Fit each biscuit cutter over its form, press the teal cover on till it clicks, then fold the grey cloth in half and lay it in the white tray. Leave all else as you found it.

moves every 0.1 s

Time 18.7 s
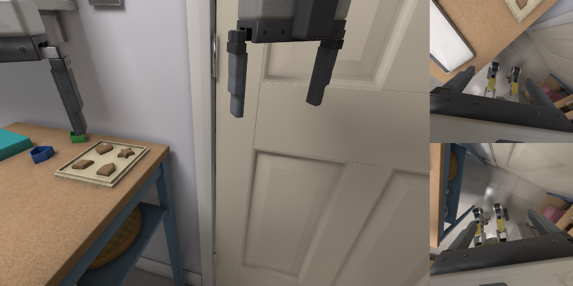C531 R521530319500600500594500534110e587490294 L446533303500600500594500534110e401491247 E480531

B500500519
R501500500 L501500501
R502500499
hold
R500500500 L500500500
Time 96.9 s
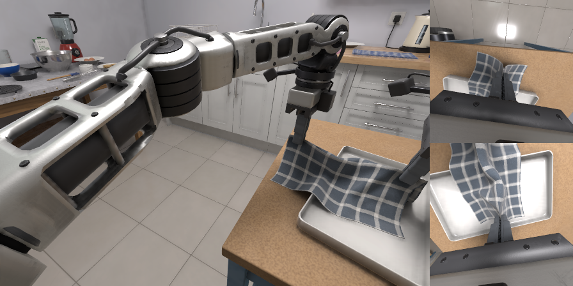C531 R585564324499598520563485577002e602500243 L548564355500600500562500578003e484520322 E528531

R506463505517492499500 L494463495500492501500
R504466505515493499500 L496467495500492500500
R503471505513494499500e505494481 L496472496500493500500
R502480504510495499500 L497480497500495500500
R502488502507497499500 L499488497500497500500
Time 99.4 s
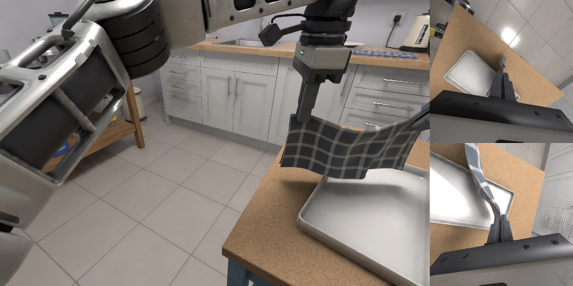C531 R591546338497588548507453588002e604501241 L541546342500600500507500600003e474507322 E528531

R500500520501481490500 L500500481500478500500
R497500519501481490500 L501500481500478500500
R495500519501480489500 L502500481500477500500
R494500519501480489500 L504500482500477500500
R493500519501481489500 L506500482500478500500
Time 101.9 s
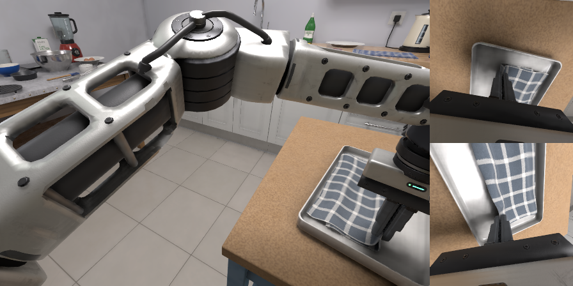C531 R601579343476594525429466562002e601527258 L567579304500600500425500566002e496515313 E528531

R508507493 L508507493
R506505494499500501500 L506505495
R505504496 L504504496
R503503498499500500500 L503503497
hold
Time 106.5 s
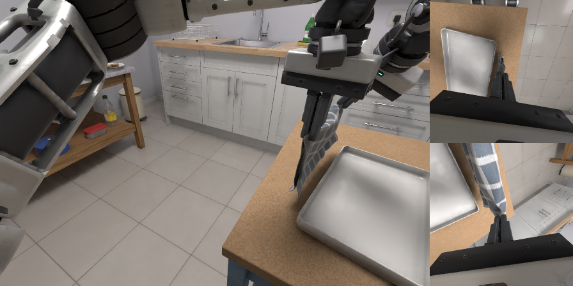C531 R573547367492583556427457553002e586512265 L539547328500600500425500566002e468502320 E528531

hold
hold
hold
hold
hold
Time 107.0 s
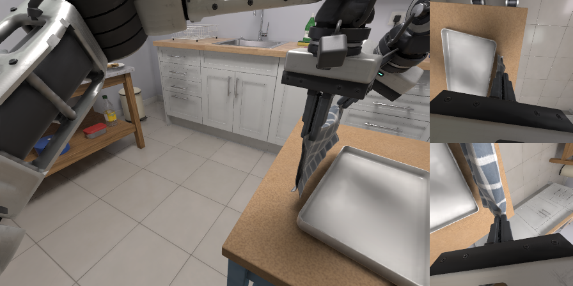C531 R573547367492583556427457553002e586512265 L540547328500600500425500566002e468502320 E528531

hold
hold
hold
hold
hold
R500502500 L500502500
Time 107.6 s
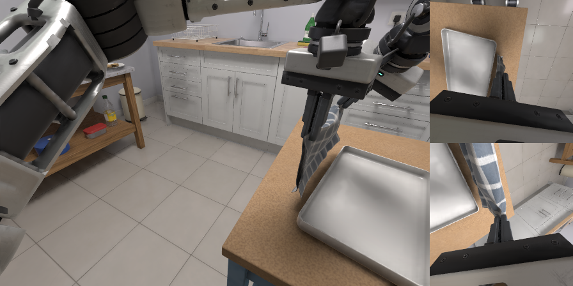C531 R573547367492583556427457553002e586512265 L540547328500600500425500566002e468502320 E528531

R501505499499500500500 L501505499
R503509498498500500500 L503509498
R505512496498500500500 L505511496
R509512492497499501500 L509511492
R514509488496499501500 L514509488
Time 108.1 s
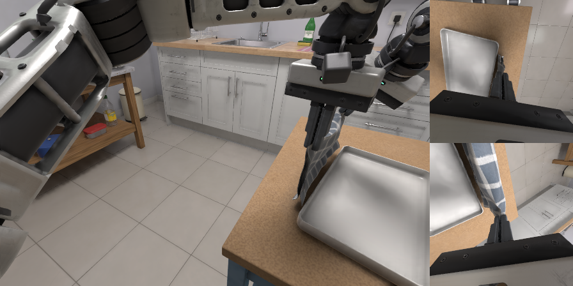C531 R576552365492584553427459554002e588513264 L542552326500600500425500566002e470504321 E528531

R518506484495500501500 L518507484
R519506482494499501500 L520506482
R520507482494499502500 L521507482
R521509482494499502500 L520509483
R519513483493499502500 L519512483
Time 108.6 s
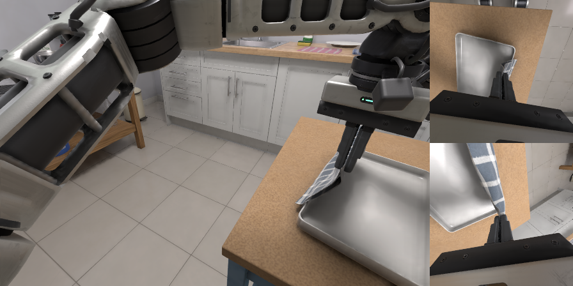C531 R586556356489589544427462557002e595515260 L552556317500600500425500566002e480505318 E528531

R517516484493499503500 L518516484
R517519486494499503500 L517519486
R516520487494499503500 L515520487
R514521487494499503500 L514521487
R513522488495499503500 L513522488
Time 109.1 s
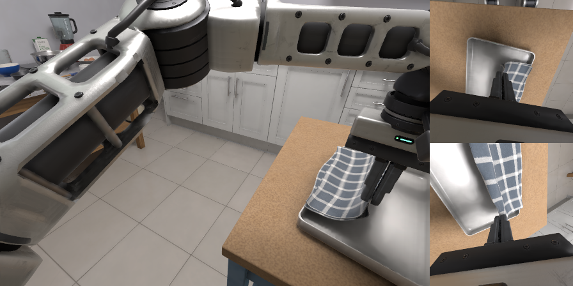C531 R595566348483593533428465560002e600520258 L561566310500600500425500566002e489509315 E528531

R513522489495499503500 L513522489
R513521490496499503500 L512521490
R511520490496499503500 L511519490
R511518490497499503500 L510518491
R510515492497500503500 L510516492
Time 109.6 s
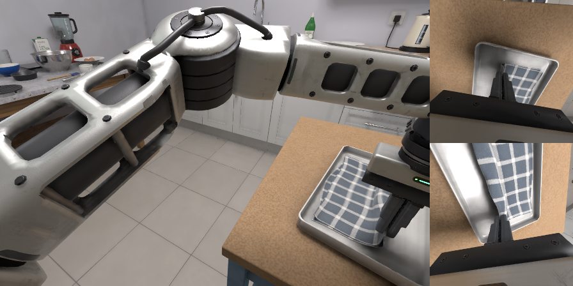C531 R601577342477594526429465561002e603526257 L567577304500600500425500566002e496515313 E528531

R509513493498500502500 L509513492
R507510494498499501500 L508509493
R506507494498499500500 L506507494
R504504496 L504505496
R503503497 L503503498
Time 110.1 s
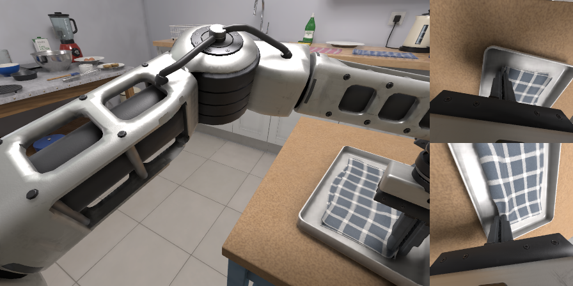C531 R605582339475594523429466562002e604529256 L571582301500600500425500566002e500518310 E528531

hold
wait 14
L500501500
hold
hold
R500500500500500500518 L500500500500500500518
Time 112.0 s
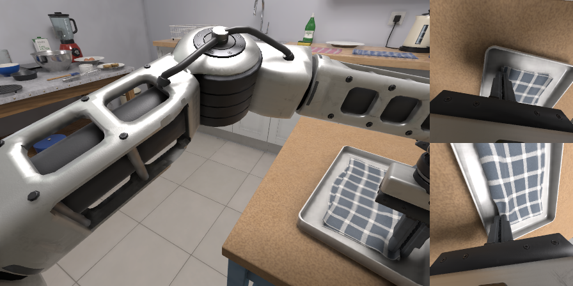C531 R605582339475594523429466562002e604529256 L571582300500600500425500566002e500518310 E528531

hold
hold
hold
R500499500 L500499500
R501496499 L500496500
R503491498 L500490500
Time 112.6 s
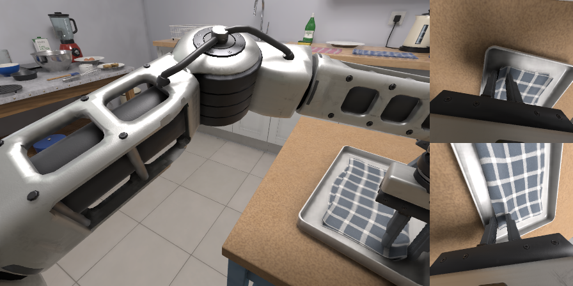C531 R605581339475594523429466562020e604529256 L571581300500600500425500566020e500518310 E528531

R504483496 L499482500
R504478493499500500540e501486494 L496476501500500500540
R501474487499500499540 L489471504500500500540
R497474481498500498540 L481471507500500500540
R491476472497500497511 L472472509500500500511
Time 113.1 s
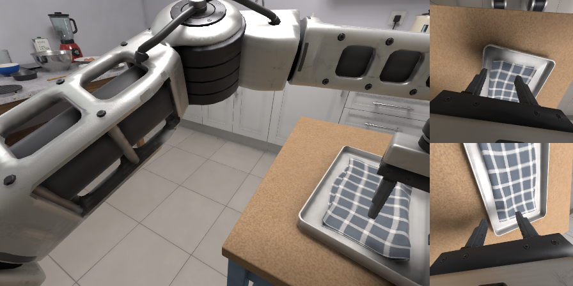C531 R606570333476595521429468562060e607521251 L567569302500600500425500566065e495511311 E528531

R485479466496500496500 L465474511
R481481462496500495500 L460475513
R480483462495500495500 L459477513
R481485465495500496500 L463480512
R484487471496500497500 L470484510
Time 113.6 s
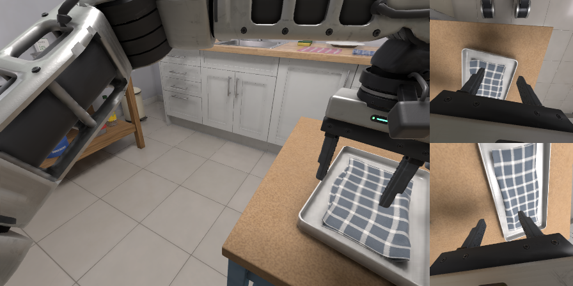C531 R597560314485598514427479564070e613512235 L547556308501600500425500566070e475503319 E528531

R489491480497500498500e501489487 L479489507e480492502
R494495488498500499500 L487493505
R497498495
hold
R500500500 L500500500
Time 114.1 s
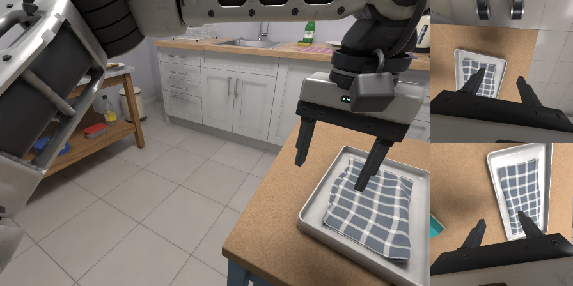C531 R593557308487598512426482565070e613509231 L540552311500600500425500566070e469501320 E528531

hold
hold
hold
hold
hold
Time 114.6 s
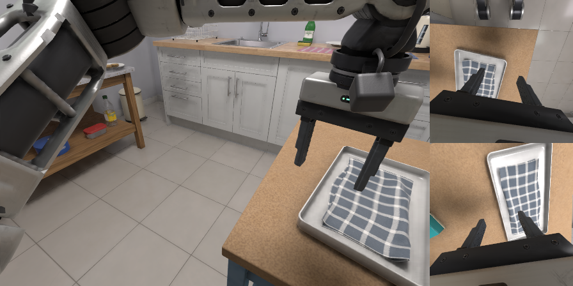C531 R593557308487598512426482565070e613509231 L540552311500600500425500566070e469501320 E528531

hold
hold
hold
hold
hold
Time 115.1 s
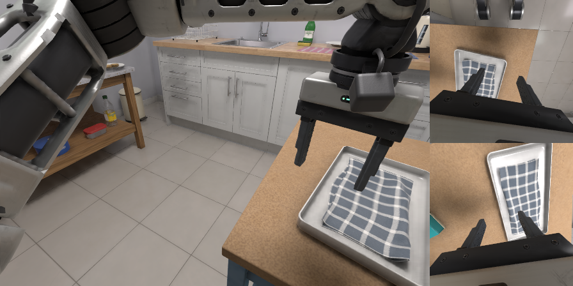C531 R593557308486598512426482565070e613509231 L540552311500600500425500566070e469501320 E528531

done
